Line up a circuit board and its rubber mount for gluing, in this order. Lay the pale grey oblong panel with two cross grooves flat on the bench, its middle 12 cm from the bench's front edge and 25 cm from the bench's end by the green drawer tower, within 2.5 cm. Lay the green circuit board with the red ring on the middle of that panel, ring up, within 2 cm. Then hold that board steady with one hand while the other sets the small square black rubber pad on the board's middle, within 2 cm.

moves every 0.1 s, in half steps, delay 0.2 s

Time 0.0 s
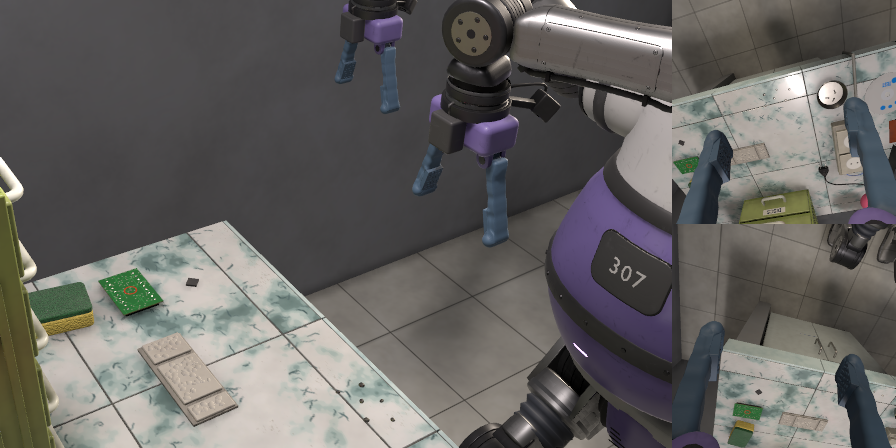C533 R518642550500600500557500418100e554600620 L539630451500600500557500418100e607574408

hold
Re491518502
Re479542501
Re475552499
Re476546496
Re480540497
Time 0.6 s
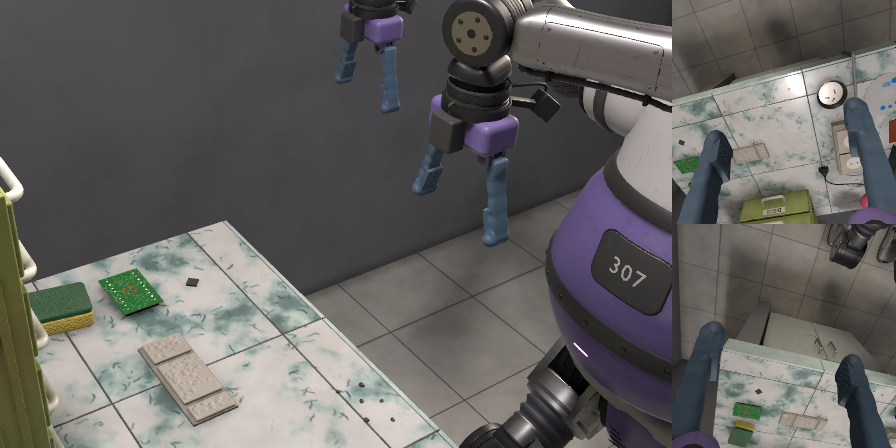C533 R518642550500600500557500418100e552604620 L539630451500600500557500418100e607573408

Re483534495
Re485526494
Re488522497
hold
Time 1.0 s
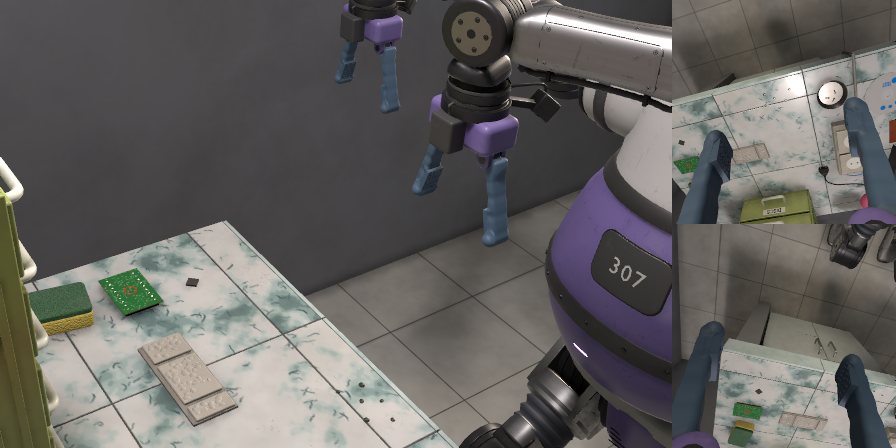C533 R518642550500600500557500418100e548613619 L539630451500600500557500418100e607574408

Re490516497
hold
Re492512498
hold
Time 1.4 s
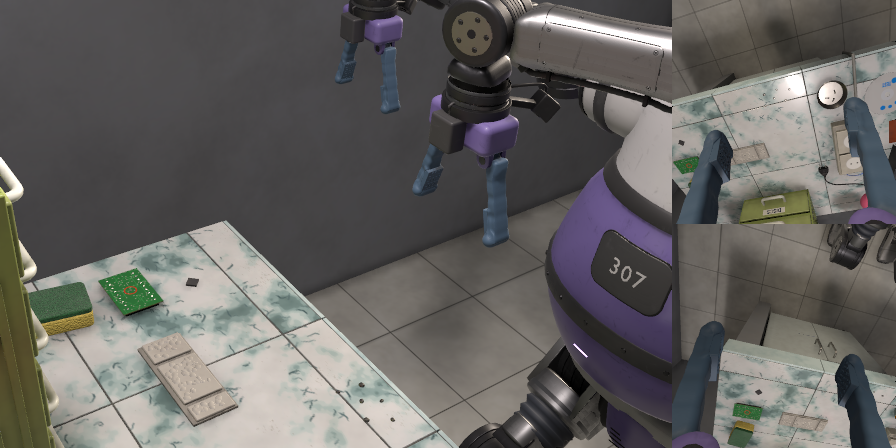C533 R518642549500600500557500418100e546617619 L539630451500600500557500418100e607574408

Re495510496 Le500498500
hold
hold
Re497510497 Le501500498
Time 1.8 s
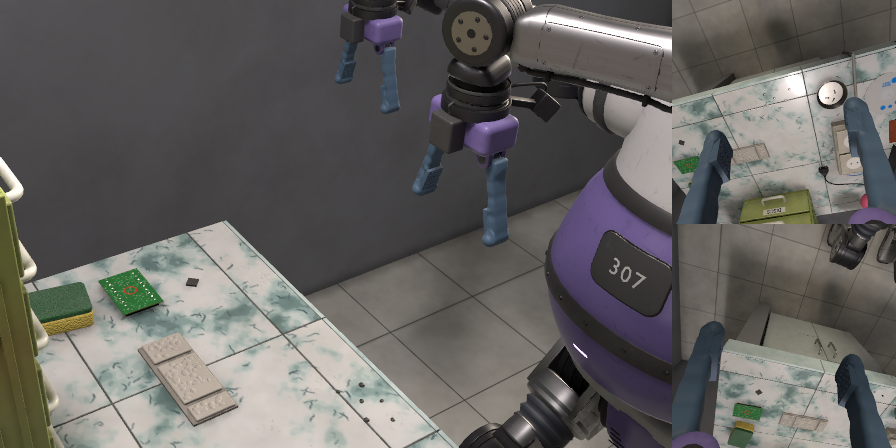C533 R518642549500600500557500418100e545619618 L539630451500600500557500418100e607574408

hold
hold
R493506488501506498500 L498506501503494497500
R485514473501514498500 L494512500504488495500
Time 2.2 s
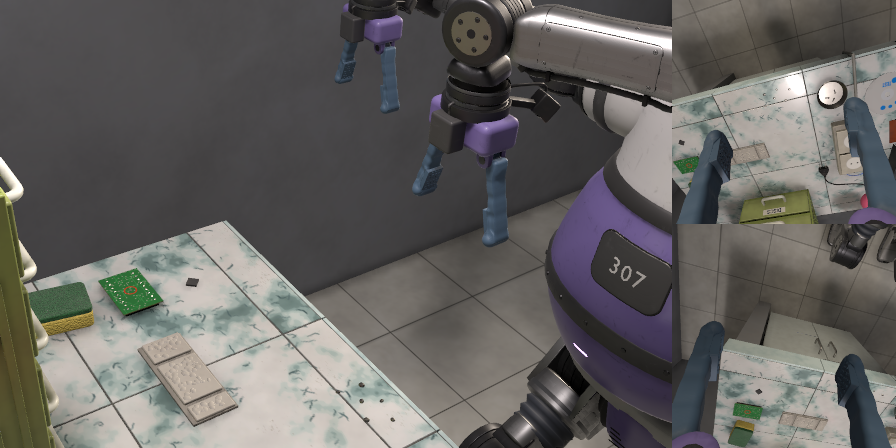C533 R518642550500600500557500418100e544621618 L539630451500600500557500418100e607574408

R473524455502522499500 L487520501506480491500
R464530441503528497500e449488459 L487524503511472489500e491512504
R461532431501532496500e447482450 L484528504514468487500e479526502
R457532428501534496500 L482528504514468487500
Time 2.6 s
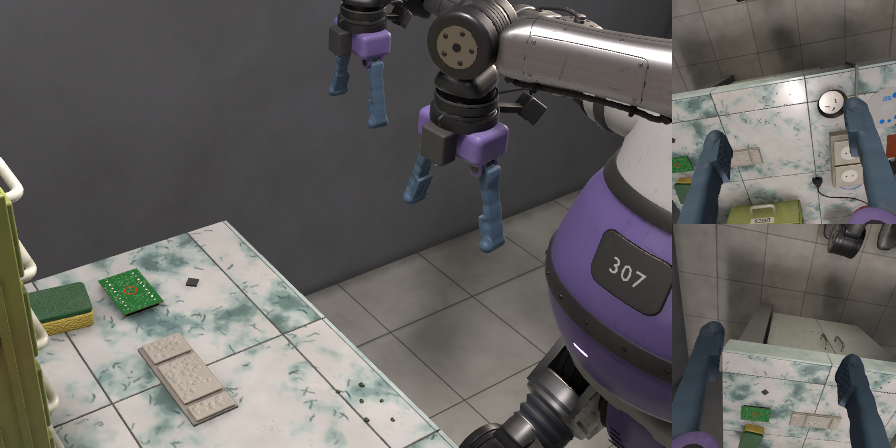C533 R514646542502600501547500412100e538620614 L538633451505600505567500425100e605576409

R457536428501536496500 L482530504514468487500
R458536426499536496500 L482530504515468490500
R458536426499536496500 L482530505515468492500
R456536426499536496500 L482528504517466492500
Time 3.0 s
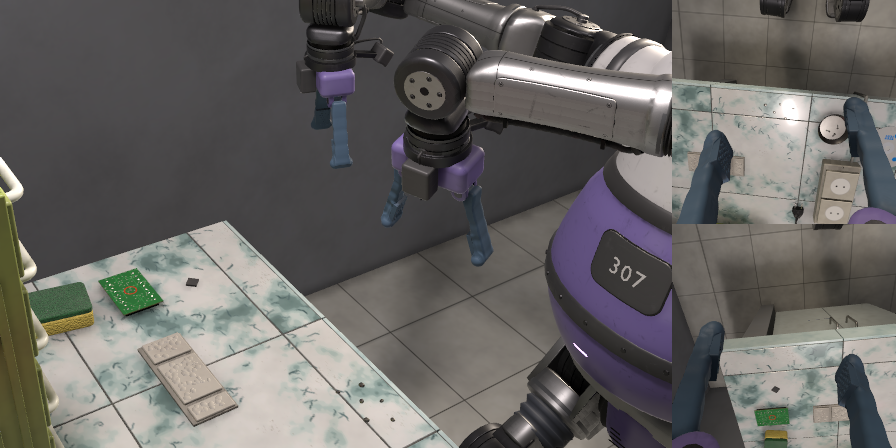C533 R504654527506600502522501402100e526617602 L534639452512598517583500444100e600582409

R456536426499536496500 L481528503519466493500
R458536426499536498500 L481528503518468495500
R458536426499536498500e470500434 L480528505518468495500
R457536428497536495500e474502435 L480528505518468496500
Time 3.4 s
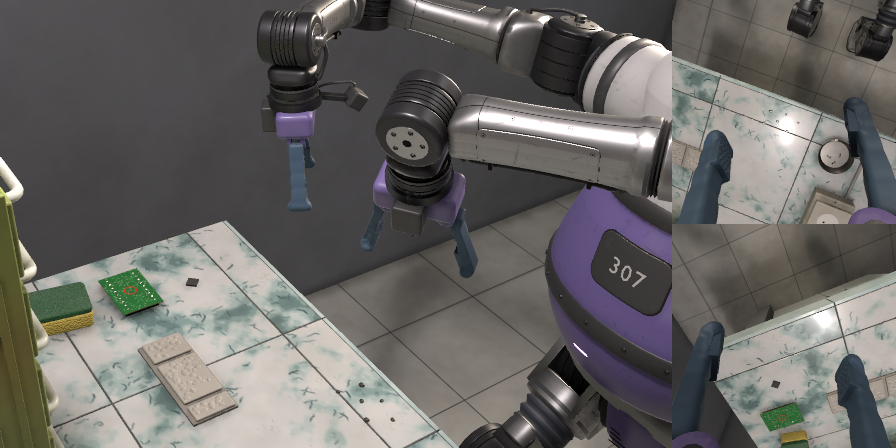C533 R495662510510599500494501400100e517617587 L530646453511594533594500467100e598589406

R456534426497536497500e477504432 L480528505517468498500
R456536426497536497500 L480528505519468499500e509520475
R456534426497536497500e481522424 L481528503519466499500
R456536426497534497500 L481528503518466501500
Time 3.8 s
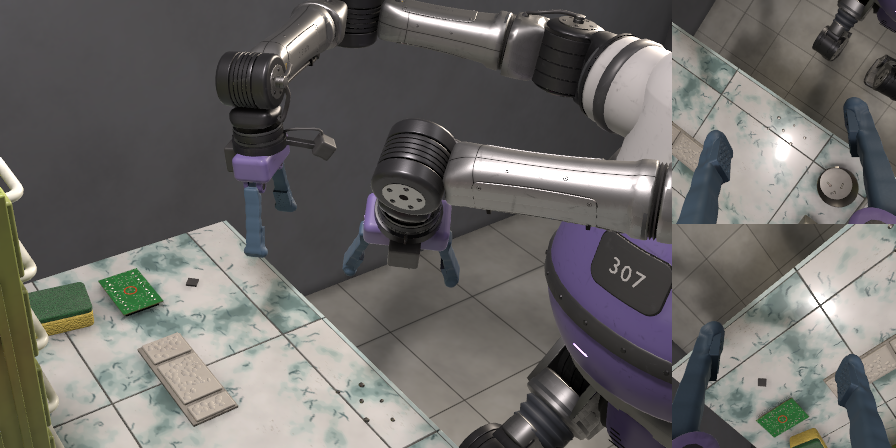C533 R485670494513599496467501405100e511617572 L525652454504588547600500491100e598595402

R458538426495536496500 L480528505520468503500
R456534426495536496500 L479528502520468503500
R456534426495536496500 L479528502518468503500
R456536426497536497500 L479528502517468505500
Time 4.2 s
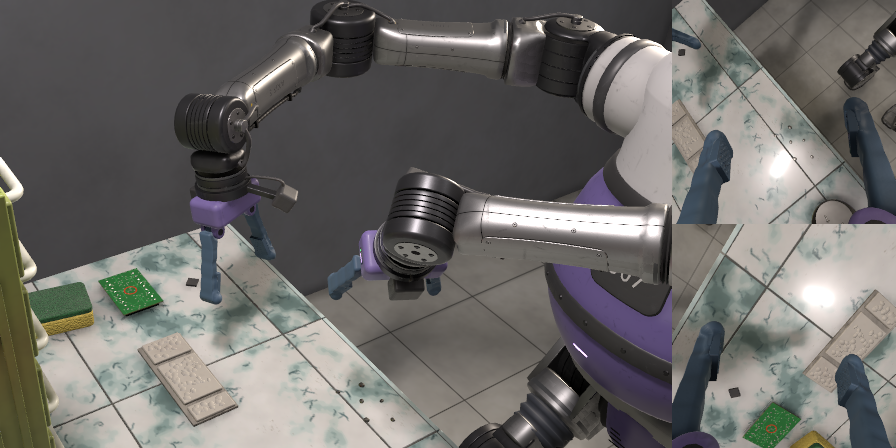C533 R476678478515598491443501418100e508622555 L521658455490580559599500517100e600600396

R457534428496534499500 L479526502519466507500
R463530436494530498500 L479526501518466509500
R471522453496522501500 L479528502516468509500
R481514470498514501500 L479528502516468511500
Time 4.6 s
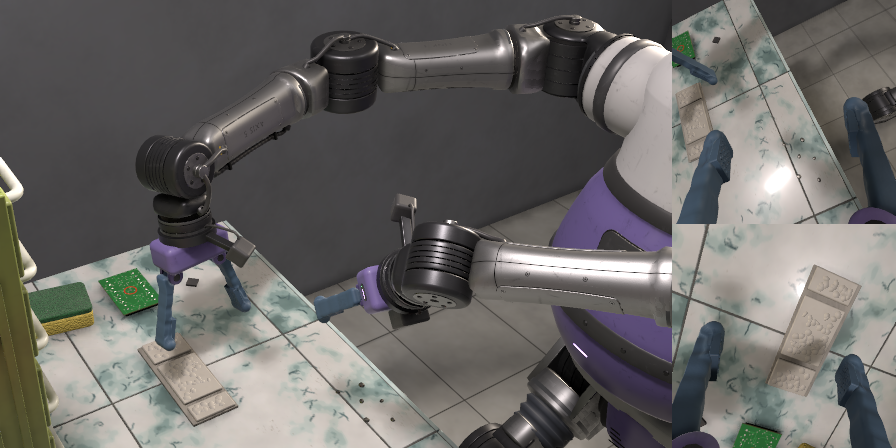C533 R466685462514598485424501435100e509626535 L516664455471571565591500541100e603605390

R490506485498508501500 L477526500516466511500
L479528501513468512500
L479526502513470512500
L481524501511472511500
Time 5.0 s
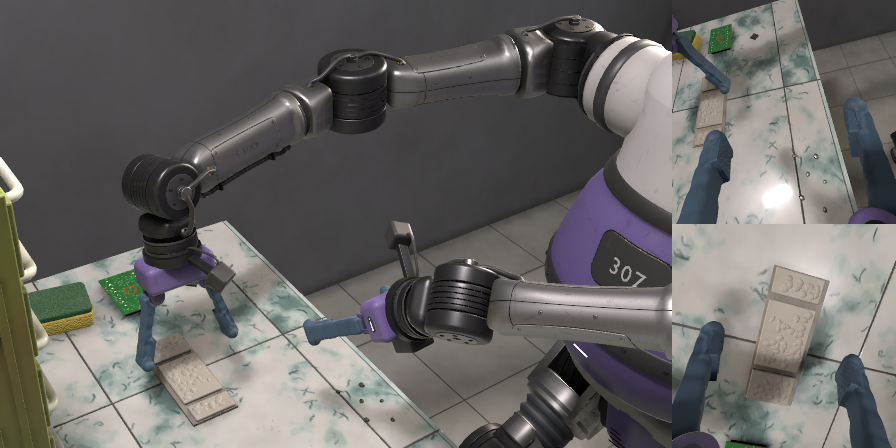C533 R463688457513598482418500443100e511628524 L511671456450560563578500562100e605610386

L486518498508478508500
L492510498504486507500
L496504499503492505500
hold
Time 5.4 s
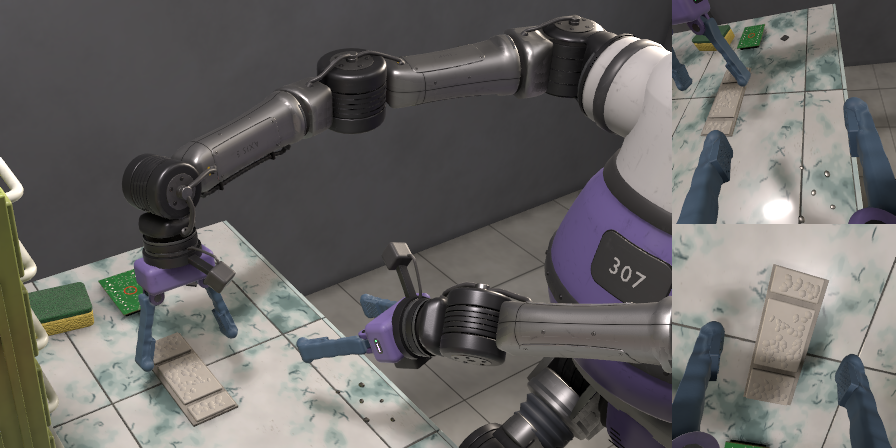C533 R463688457512598482418500443100e511628525 L507675456435551556565500576100e605612386

hold
R501514498501500498493
R499530498500500500483
R499544496500500500500
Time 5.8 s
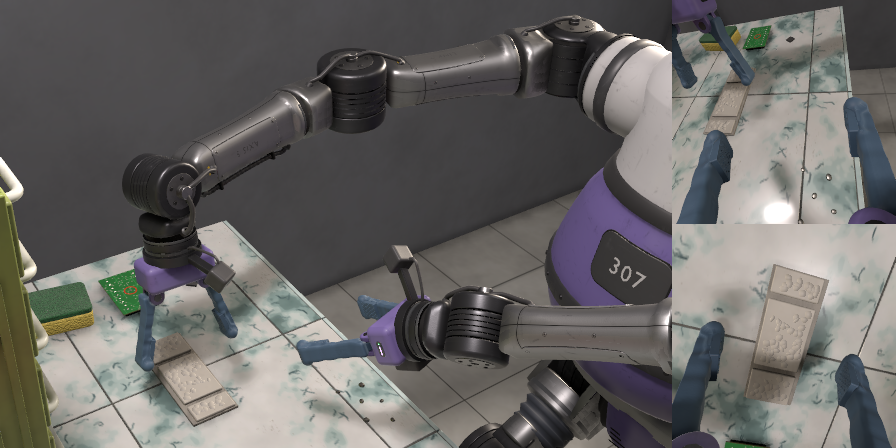C533 R463688457513598482418500443100e511628525 L507676456433550555563500577100e605612386

R499546498500500500490
R499538496
R498526499
R500512500
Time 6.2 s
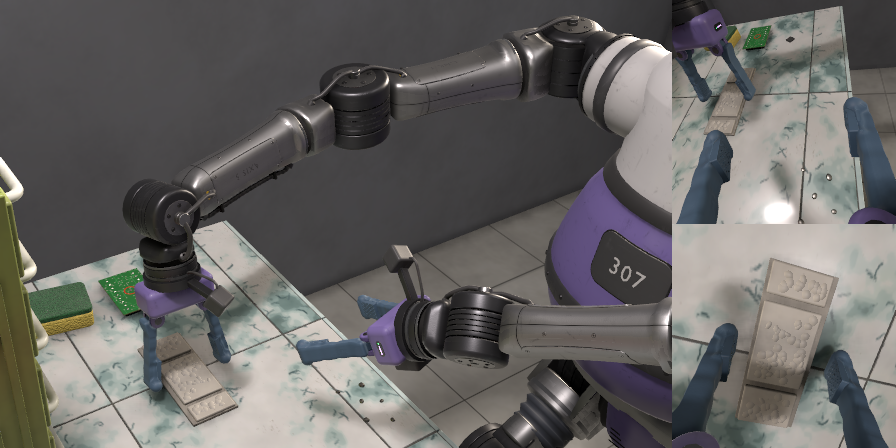C533 R463697456513597482418500443080e513633521 L507675456433550555563500577100e604612387

hold
hold
R500506500500500500474
hold
hold
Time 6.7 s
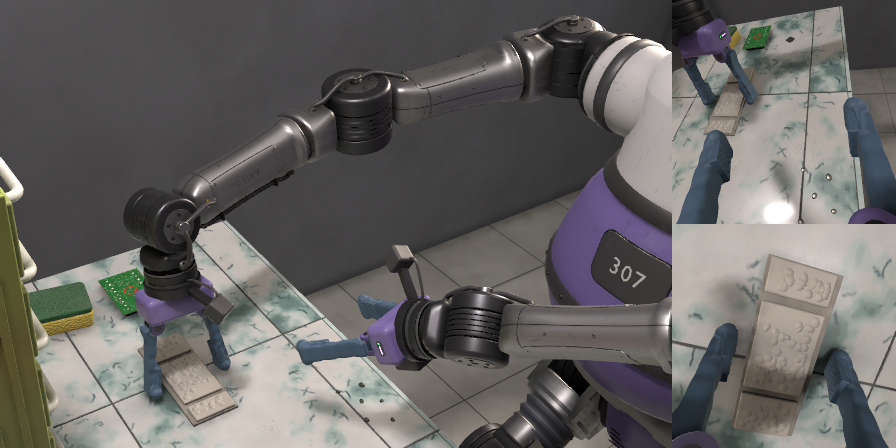C533 R463699456513597482418500443080e513634520 L507675456433550555564500577100e604612387

hold
hold
hold
hold
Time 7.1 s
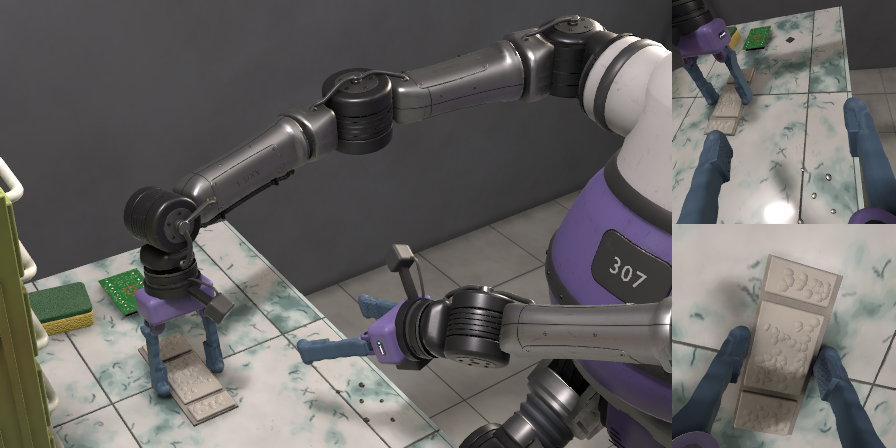C533 R463699456513597482418500443059e513634520 L507675456433550555564500577100e604612387

R500508500500500500493
R500508500500500500504
hold
hold
hold
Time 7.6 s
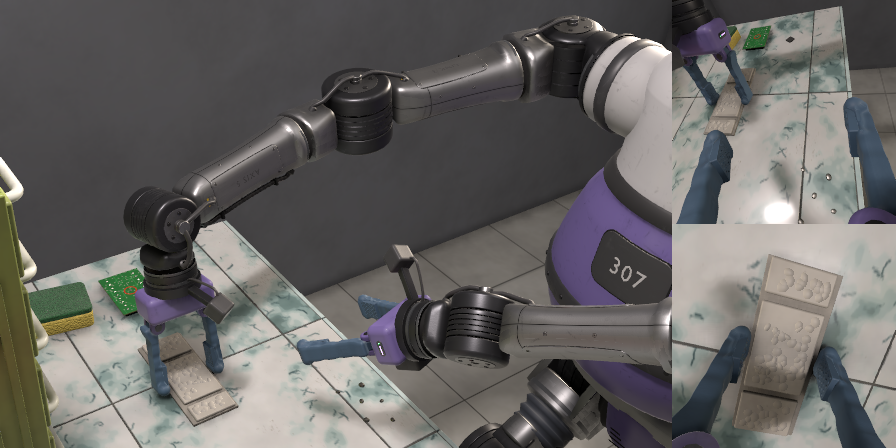C533 R463699456513597482418500443059e513634520 L507675456433550555564500577100e604612387

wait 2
R500494500
R503480505500498500500
R514472525500492500500
R527474547500484500500
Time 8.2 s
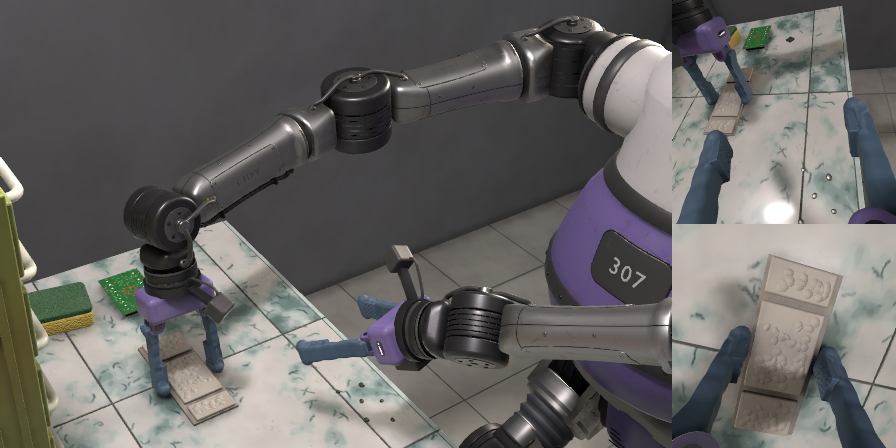C533 R463698456513597482418500442059e513634521 L507676456433550555564500577100e604612387

R538488566499480498500 L499500502
R544500576501476498500
R544504574501476498500
R539504562501480498500
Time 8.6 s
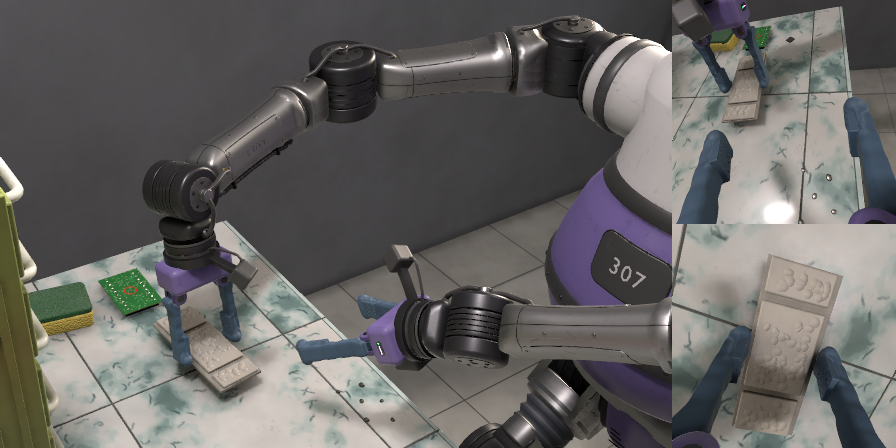C533 R469694467514597483426499433059e509631538 L507675456433550555564500577100e604612387

R527504545501486498500
R517502529501490498500
R508502515
R503500505
